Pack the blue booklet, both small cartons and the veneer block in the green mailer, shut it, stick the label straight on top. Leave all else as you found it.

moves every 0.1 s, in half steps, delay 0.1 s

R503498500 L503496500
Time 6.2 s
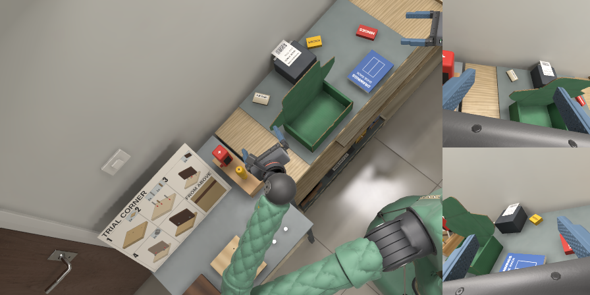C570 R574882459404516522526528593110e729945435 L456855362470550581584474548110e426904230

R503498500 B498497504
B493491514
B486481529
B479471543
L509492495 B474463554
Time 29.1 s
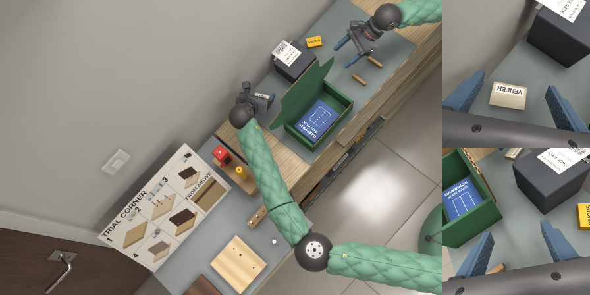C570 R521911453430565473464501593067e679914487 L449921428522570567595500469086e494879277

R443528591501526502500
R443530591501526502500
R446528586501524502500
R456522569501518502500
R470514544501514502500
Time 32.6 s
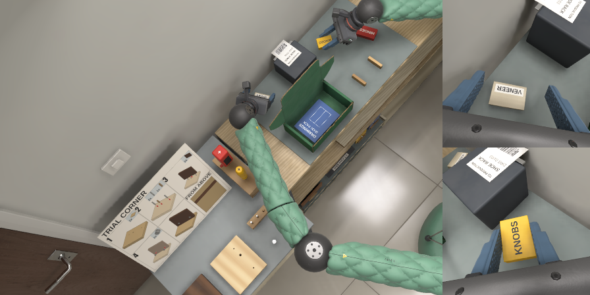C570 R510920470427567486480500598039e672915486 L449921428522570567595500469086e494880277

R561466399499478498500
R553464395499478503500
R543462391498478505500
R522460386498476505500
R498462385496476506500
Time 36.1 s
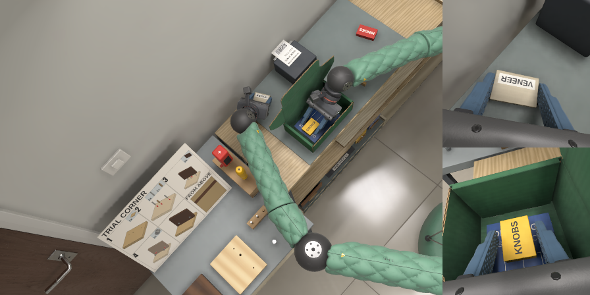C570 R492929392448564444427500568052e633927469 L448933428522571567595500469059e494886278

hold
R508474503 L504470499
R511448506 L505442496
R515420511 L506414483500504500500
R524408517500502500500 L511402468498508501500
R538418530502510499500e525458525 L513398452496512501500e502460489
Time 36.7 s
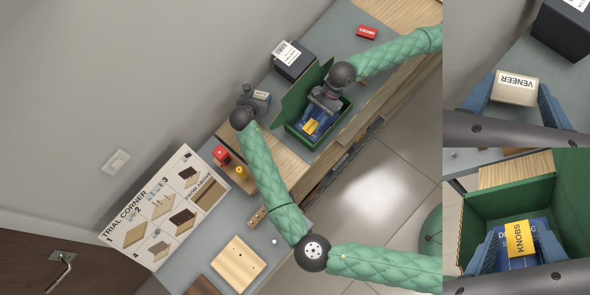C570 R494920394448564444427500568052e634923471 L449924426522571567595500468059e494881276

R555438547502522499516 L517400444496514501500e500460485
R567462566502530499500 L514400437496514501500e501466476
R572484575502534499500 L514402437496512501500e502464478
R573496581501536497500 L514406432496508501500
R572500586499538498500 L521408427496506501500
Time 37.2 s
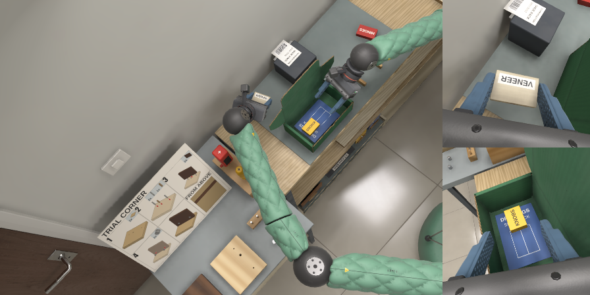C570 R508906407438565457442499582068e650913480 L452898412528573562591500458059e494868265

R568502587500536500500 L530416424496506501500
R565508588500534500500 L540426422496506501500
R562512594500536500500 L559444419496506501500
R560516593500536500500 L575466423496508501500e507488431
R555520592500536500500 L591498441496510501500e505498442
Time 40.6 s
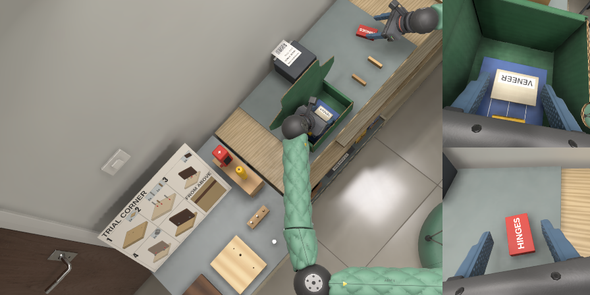C570 R553922484431564533542500591068e713910488 L505928406545575548573500431072e492880254

L485408478e503464497
L480410465499498503500
L471414449497496503460
L460428432495496504500
L451440425495496504500
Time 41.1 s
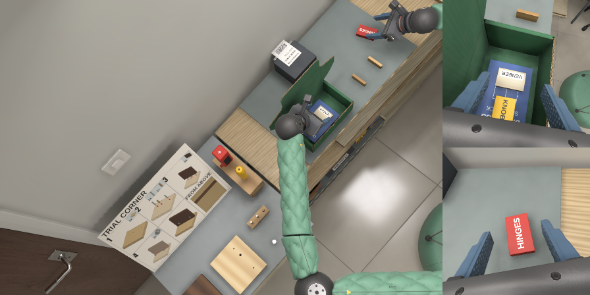C570 R553922484431564533542500591068e713910488 L500907398543576548574501432072e494870247

L443442426495498504500e507478463
R499498498 L437442432495502504500
R496510501 L433442438
R489524504500502500500 L427450440496502501500
R484534504 L419460446497500503500
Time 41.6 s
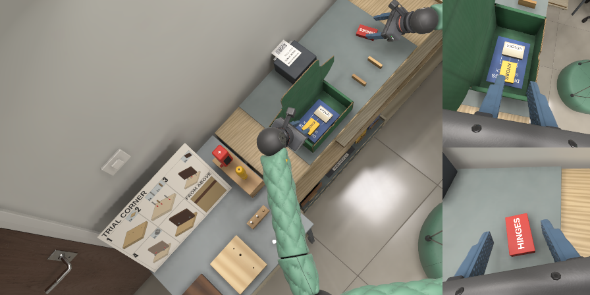C570 R553922484431564533542500591068e713910488 L485892381541580545574500433032e496864235

R484536502 L413474459495498504500e501488513
R484534504 L413490491494500507500
R488526503498500501470 L424500525492502507500
R493516503 L443506542492504507500
L467506537496504506500
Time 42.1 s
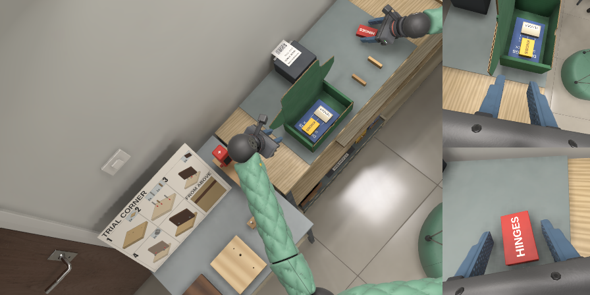C570 R549932486431564533543500590068e710914487 L463887375538583541574500432032e496861240

L485502521
hold
L501498497500500500500
R501496497
hold
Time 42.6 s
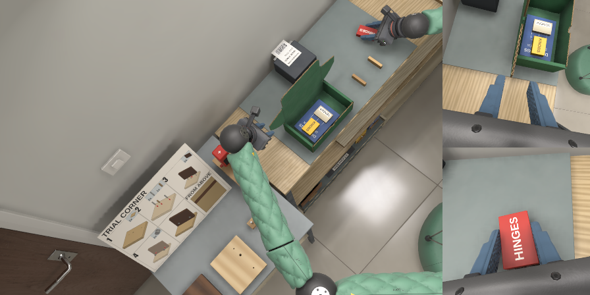C570 R548933486431564533543501590041e710915487 L458888380536585539572500431032e495861247

hold
hold
hold
hold
hold
R510474494
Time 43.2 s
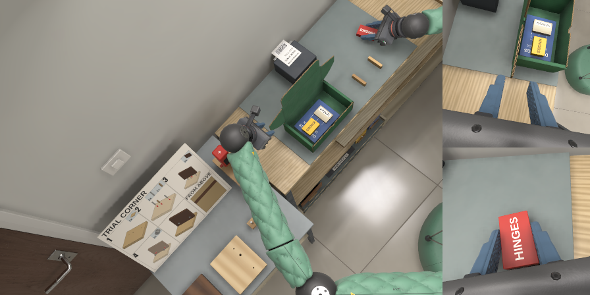C570 R548933486431564533543501590041e710915487 L458888380537585538572500431032e495861247

R516450485
R504436460500490500500e487482505
R484436433500480500500e468484506
R463444411502470499500
R452458400501464497500
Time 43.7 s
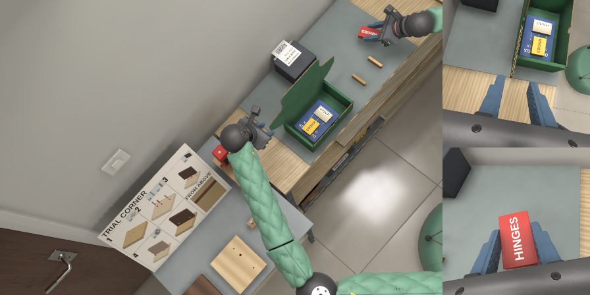C570 R548920476428564526534500594041e709911488 L458888380537585538572500431032e495861247

R451464397500460500500
R452462394498456501500e434502502
R454464393499454503500
R453466392501456502500
R452470394501458502500
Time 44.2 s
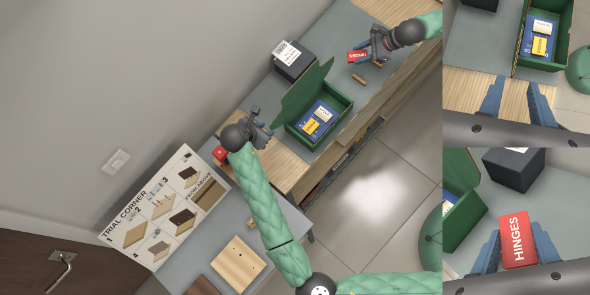C570 R534912449424564497496500600041e693910489 L458888380537585538572500431032e495861247

R448472396499458503500
R443476398499460503500e405508488
R440478401499462503500
R438482402499464503500
R435486405499466503500
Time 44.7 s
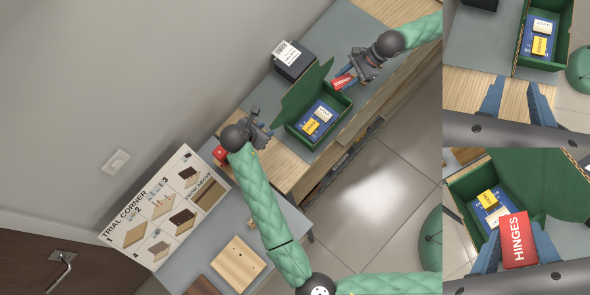C570 R519906422429563469460500592041e671912486 L458888380537585538572500431032e495861247

R431492411501466502500
R427498413500464500500
R425508418502464499500
R431520428504468499500
R447540446502476499500
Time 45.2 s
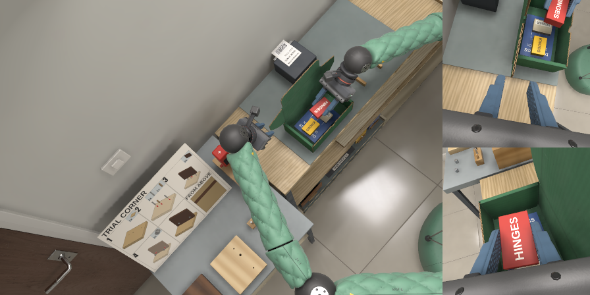C570 R500907399442564449433500574041e642915477 L458888380537585538572500431032e495861247

R465558464502488499500
R481564484
R491556488500500500500
R499540496
R501528497500500500513
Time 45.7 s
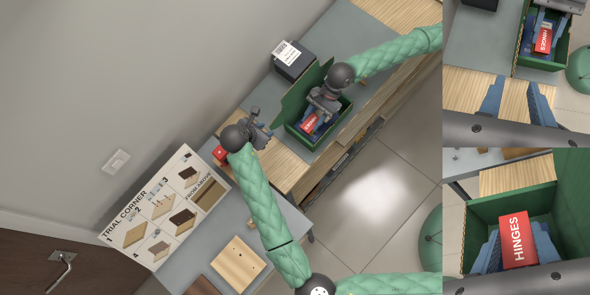C570 R492921392448565445427499568041e632922470 L458888380537585539572500431032e495860247

R503512501
R503502501
hold
hold
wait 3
R503496503
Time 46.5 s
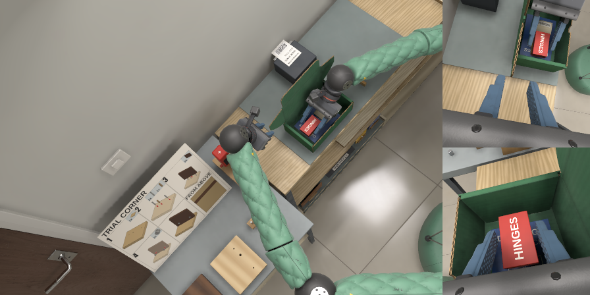C570 R492924392448565445427499568054e632924470 L458888380537585539572500431032e495861247

hold
hold
R504498500
hold
R503494501 L504498500500500500496
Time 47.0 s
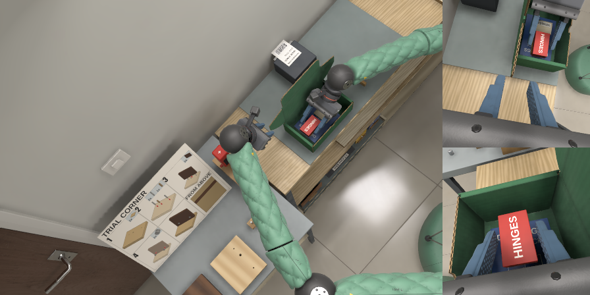C570 R492925392448565445427499568054e633924470 L458888380537585539572500431032e495861247

R506476504e496492500 L509508505
R511454506500500500496e495478504 L513520512
R518428514 L518532519
R526414518500502500500 L521536520498498501496
R547416531503508497496 L518534519
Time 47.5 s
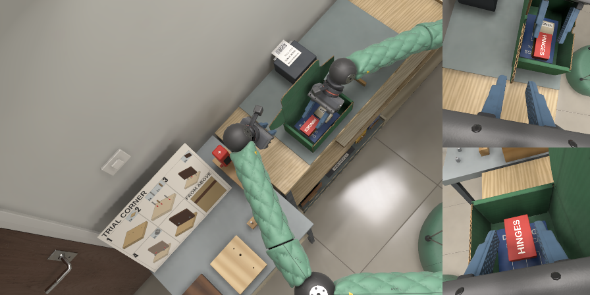C570 R494914394447565445427499569050e633919472 L460894383537585538572500431024e495862248

R569432544506514493500 L516526513500500500496e496514523
R575446559508512493496 L512514508
R572450568507508491500 L506502504501500502496
R562450577507502491496
R555448580507496491500
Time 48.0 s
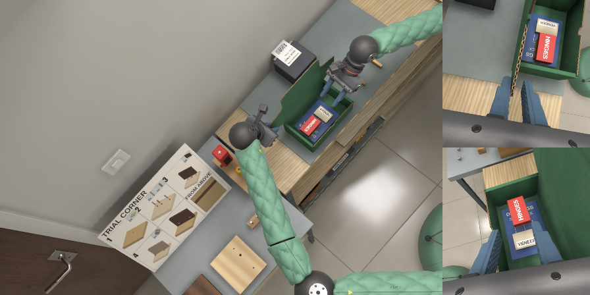C570 R511898408447571453434500575039e646907480 L463899385536585538573500431016e494864249

R548444580508492493496
R544444579508490493500
R540448585507490491496
R532458593510490487500
R509490595512494487496
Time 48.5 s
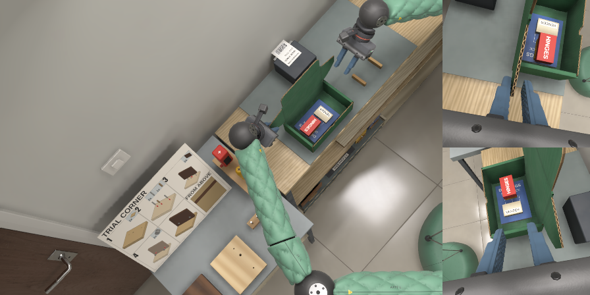C570 R522885431456578455428500570031e656898484 L463899385536585538573500431016e494864249

R486524585514498486500
R471554546511502489496 L501498497
R468562502
R475556480502500499496
R483538479 L504496499500500500496
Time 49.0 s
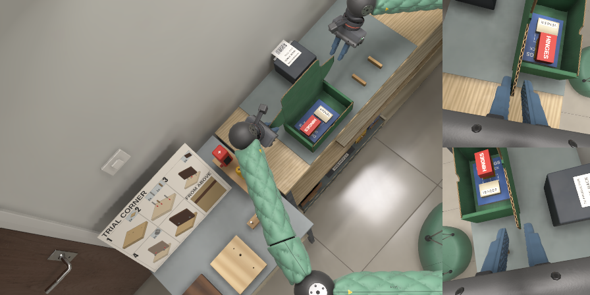C570 R518895444464584461427501569019e653896484 L462899385536585538573500431016e494864249

R490522485503500501496
R496510491 L504500500
R499502498500500500496 L503500501500500500497
hold
R502498499500500500497 L502498499500500500497
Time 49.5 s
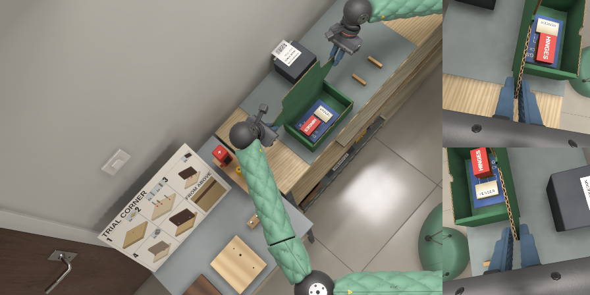C570 R515900441464585461427500569011e652899483 L463899386536585538573500431008e494864249

hold
R502496499500502500497
R502496499
R502496499500500500500 L502498499500500500497
hold
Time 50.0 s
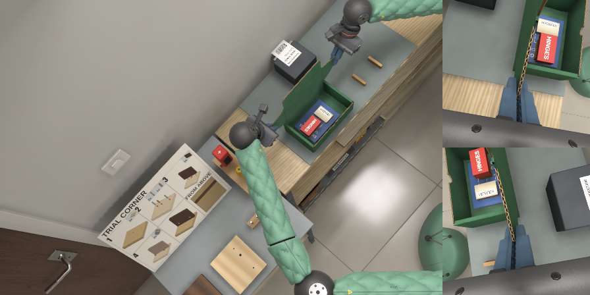C570 R515900441464585462428500569003e652899483 L463899386536585538573500432003e494864249

L503498497
R504496494500510500506 L507498495500490500506
R508494488500524500500 L512498491500478500500
R512494480500538500500e517494506 L518498486500464500500
R514494475500548500500 L524498484500452500500
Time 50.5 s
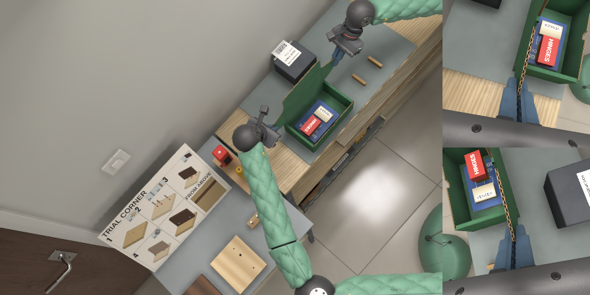C570 R516900440459585466436500577003e653899484 L464899385532585542580500440002e495864245

R513494473498552501500 L527498487500446500500
R511494472498554501500 L528498489500446500500e510478464
R509496473500556500500 L529498493500446500500e511468474
R508496471500556500500 L531498497500446500500e512462482
R505496470498556501500 L532498498500446500500e510462494
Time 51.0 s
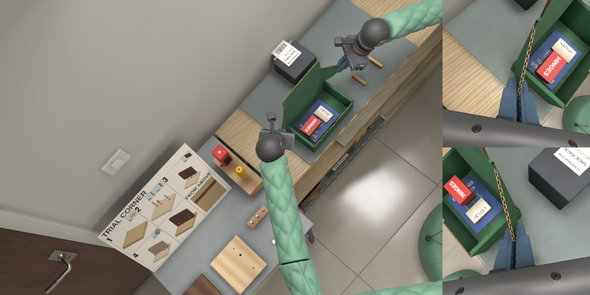C570 R519900434448585490480500598003e658895485 L470900382508584553599500486002e498857231

R501496470498556501500 L530498501498446501500
R497496471498556501500 L530496505498444501500
R495496472500554500500 L531498507500444500500
R494496472498554501500 L530498510500446500500
R491496471498554501500 L528498511501448502500e510452543
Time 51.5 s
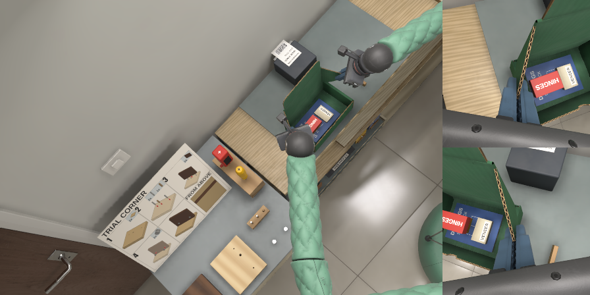C570 R519900427449584516530500595003e650890483 L477900382481585550593499536003e502845229

R491498471501554504500 L529500512504446505500
R494502472506552510500 L530504510510450509500
R498512473516540524500 L529512504520460518500
R508520476526524533500 L526522496531476529500
R514524480532512539500e500516500 L522528491535488536500e486538486
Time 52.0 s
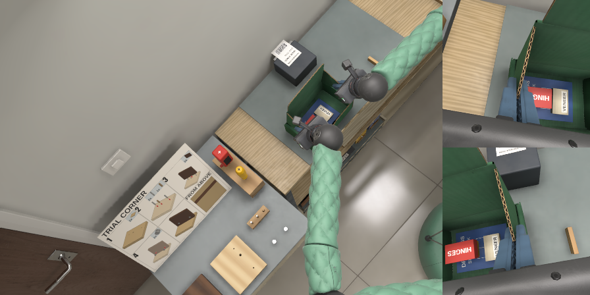C570 R517902420452576544567500574003e636888477 L483902384453576545570500572003e505835236

R513526484534504538500 L518530491535498536500e480560482
R510522487529500530500 L514526492528502528500e480562486
R507518491520500522516 L510520494521502520500e483554494
R507508495511498513500 L507510497511500511500
hold
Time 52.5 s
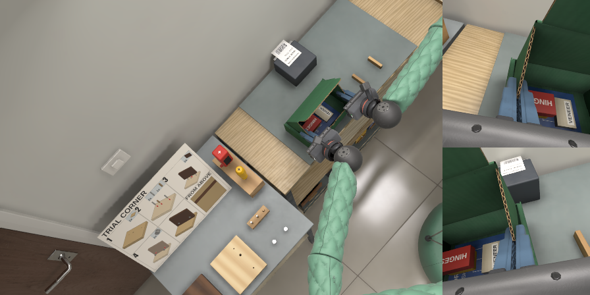C570 R520908417437548561570502572006e637891478 L486908382436548560568499574003e501846230

L504500500500500500500
R504496499
R513488489e495482498
R527478476e501458502
R544466470495488498500e526460511 L502498499
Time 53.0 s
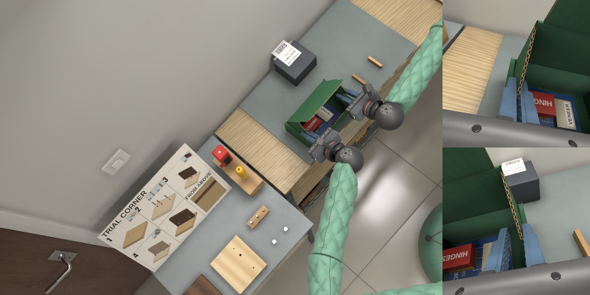C570 R521907416436546561569501572019e638890478 L487909382435546560568499574002e501848230

R554458474490474497500e561474525
R555464493485456495500e611494542
R547468511480442493540
R527462526478434494540
R505456530478434494540
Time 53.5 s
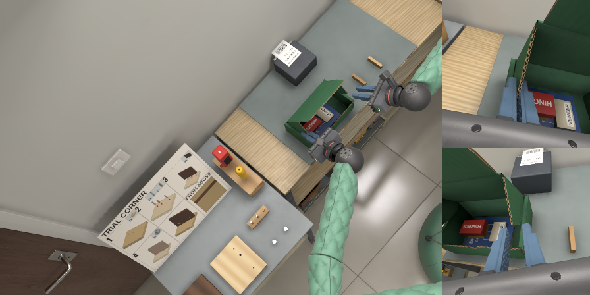C570 R533899413422555530541508591022e659883485 L487908382435547560568499574002e501848230

R481450533480436493540e588498517
R463448536481440495540e543494507
R453444540481444497500e509502501
R452444542481444497500e473538498 Le498506507
R453444540481444495500e436576491
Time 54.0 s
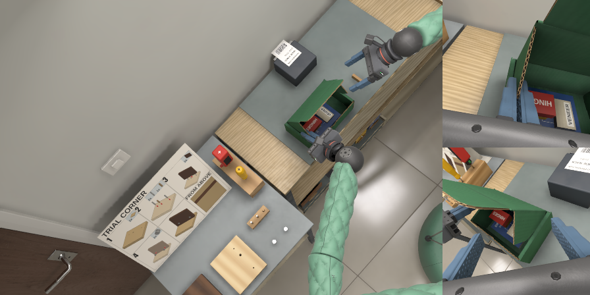C570 R526886423424560476489524596095e678882489 L487908382435547560568499574002e501847230

R452442536481440495500e403574482 Le497504508
R450446522479438495500e384552472
R446458487479440495500
R443466460483448496500
R455482455490464497500
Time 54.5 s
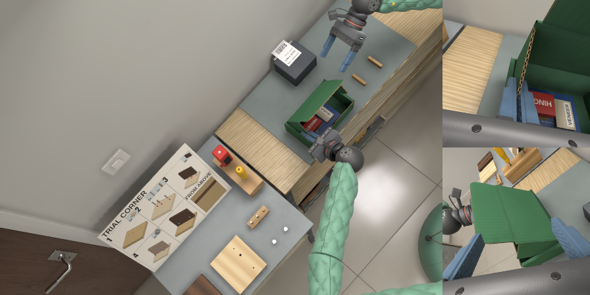C570 R512874427453555431444542572095e655895484 L487908382435547560568499574002e501848230

R471488464493478498500
R489492483496490500500
hold
hold
R502498499
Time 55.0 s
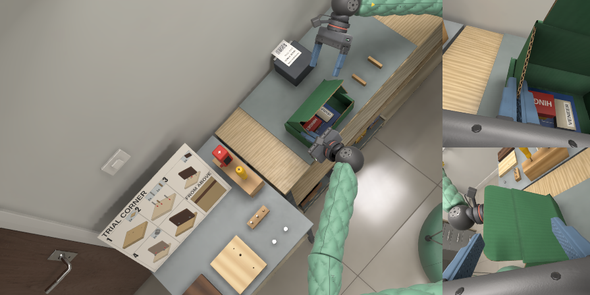C570 R507872422464552422435546560095e640897479 L487908382435547560568499574002e501847230

hold
R501498497
R501498497
R501498497
hold
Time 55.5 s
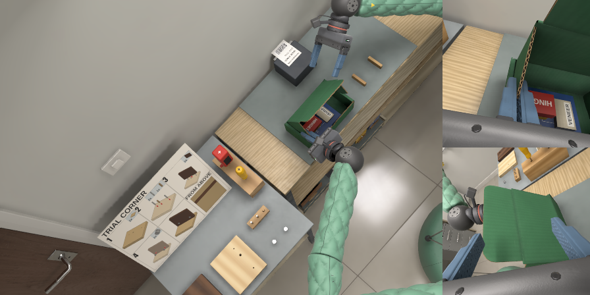C570 R506872421464552422435546561095e640897479 L487908382435547560568499573002e501847230

hold
R493510483502500499500 L502498499500500500505
R489526466
R494536453
R508536454
R519538460
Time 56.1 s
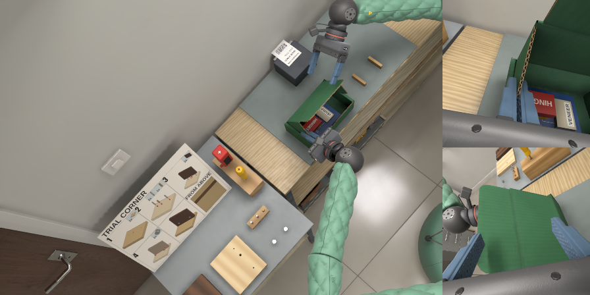C570 R505877415464553423435545561095e638899478 L487909382435547560568499573002e501847230

R526542468
R522550479
R516552485503500501500
R508548493506500504500
R504538499510498509495
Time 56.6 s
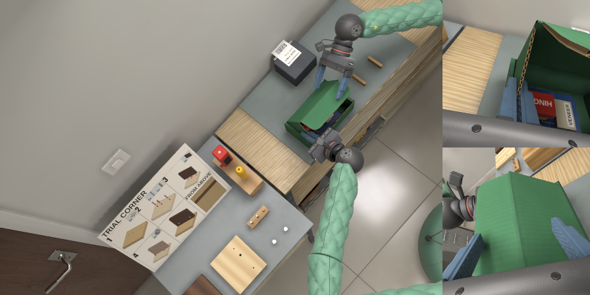C570 R509889408464552423435546561095e643906479 L487909382435546561568499573002e501848230

R499528503514498514500
R498522505519500521495
R496516506521500522500e508500503
R496512506520500518495
R497506503513500512500
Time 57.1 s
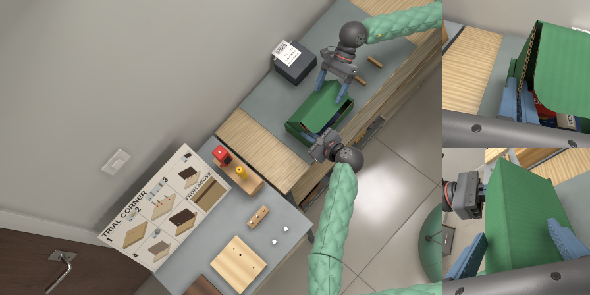C570 R509896409457556429430529565085e646908480 L487909382435547560568499574002e501848230

R500504500507500506495 L504498499499500498514
hold
R502500499500500500495
L502496499
R502498499500500500496 L503494497
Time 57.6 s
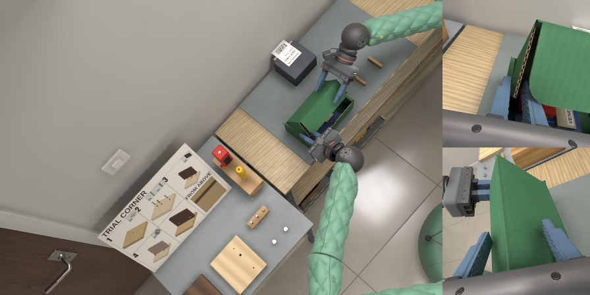C570 R508897409454557432429521567071e647907480 L487909382435547560568499574016e501848230

L516484485
L528474468500500500514
L521464444497502497500e516490453
R502502499503500501500 L500464434490504491500e523482433
R505506496509500507500 L462478453482518486500e525478439
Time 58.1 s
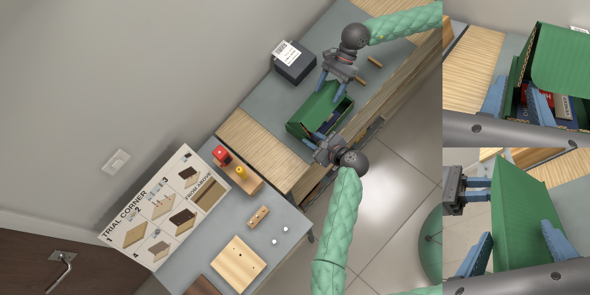C570 R508897409454557432429521567068e647907480 L490905376436548560568500573030e503846223

R508512493514500514500 L433494483474534482500e522468463
R510514492517500517500 L431500510476542484500e518454502
R510516494518500519500 L442500527482540486500e508456531
R512516493515500518500 L452502532483538489500
R510514494515500516500 L461504543488538492500
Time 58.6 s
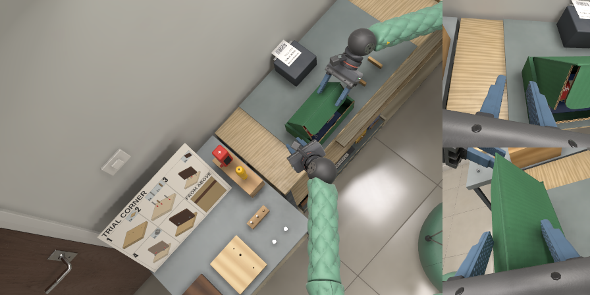C570 R510900408447559439427504568067e651908482 L476903372461567563586501552030e509836215

L476502533495526493500
L493500516
R502500499
L506496498
hold
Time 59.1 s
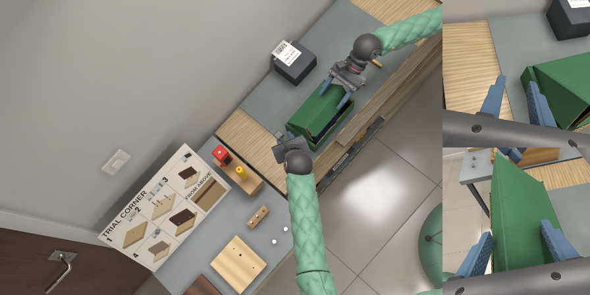C570 R511902407443559443427495568068e654908483 L470903378476571566593499536030e507837220

hold
R502498499
hold
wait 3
R503496501497500499500 L510494487501492502500e495514498
R501494502497500497500 L514492482501490504500e493524492
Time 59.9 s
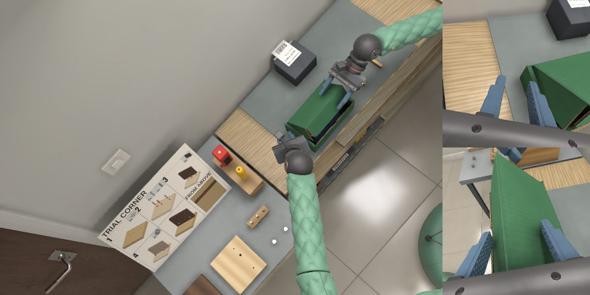C570 R511902407443559443427495568068e654909483 L470903378476571566593499536030e507837220

R504500499503500501500 L496496512500508500500e481534518
R505506496507500508500 L474504553498530494500
R506510498508500510500 L464512583502542493500
L470512598509544494539
L476514604515544494500
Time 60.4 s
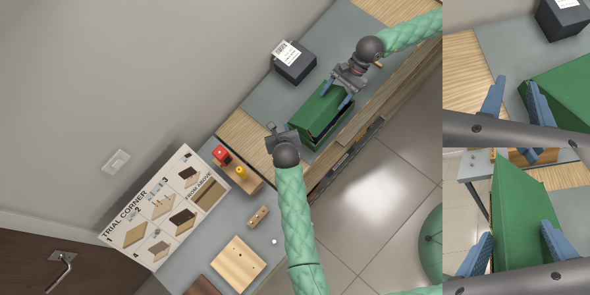C570 R512903406440558445427490568068e655909483 L466905389490571569598496518030e502846226

L485512609518544491500
L496512609523542487500
L506512607528542485540
L511516610533542481540
L512518607537542475500
